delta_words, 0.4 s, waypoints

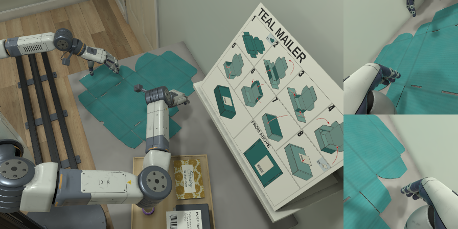R 2 1025 705, 3 100 -5, 53 3 85, 96, tips 15 -12 123, 21 104 125, 4 106 126, -13 107 122, -28 104 102. L -301 1030 914, 16 99 -1, -99 16 0, 96, tips 15 12 123, 21 -106 124, 4 -106 126, -13 -107 122, -28 -104 102. Base. Camera 1096, 0 83 55, 100 0 0

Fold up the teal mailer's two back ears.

R away 1 tipaway 0t500500500i500502500m500500500r500500500 L right 14 up 7 away 22 ccw 2t500500500m500501500 B500499500
